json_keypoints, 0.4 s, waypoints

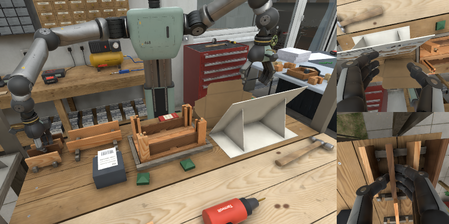R 533 -568 931, -3 -1 -100, -97 -24 3, 6, tips 0 -13 144, 23 11 146, 0 11 147, -23 11 146. L 541 382 1191, 0 0 -100, 0 -100 0, 64, tips 0 42 145, 23 -40 147, 0 -40 147, -23 -40 147. Base. Camera 1257 -44 1498, -86 7 -51, 10 99 -4
{"right": {"points": [536.0, -567.5, 1051.2, 545.5, -565.2, 930.9, 520.3, -571.6, 931.6], "thumb": [0.0, -12.9, 144.0], "index": [23.0, 10.6, 146.1], "middle": [0.0, 10.7, 146.5], "ring": [-23.0, 11.1, 146.1]}, "left": {"points": [541.7, 382.2, 1311.1, 541.5, 340.6, 1191.1, 541.4, 424.3, 1191.2], "thumb": [0.0, 41.9, 144.8], "index": [23.0, -39.5, 146.8], "middle": [0.0, -39.5, 146.8], "ring": [-23.0, -39.5, 146.8]}, "base": [0.0, 0.0, 0.000]}

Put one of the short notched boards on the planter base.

{"right": {"points": [535.2, -561.9, 1124.9, 541.3, -560.7, 1004.7, 521.9, -565.6, 1005.3], "thumb": [0.0, 10.4, 131.2], "index": [23.0, -1.5, 140.6], "middle": [0.0, -2.2, 140.7], "ring": [-23.0, -1.7, 140.4]}, "left": {"points": [541.7, 383.5, 1310.6, 541.6, 341.7, 1190.6, 541.6, 425.4, 1190.6], "thumb": [0.0, 41.5, 144.8], "index": [23.0, -39.9, 146.9], "middle": [0.0, -39.9, 146.9], "ring": [-23.0, -39.9, 146.9]}, "base": [0.4, 0.5, 0.001]}
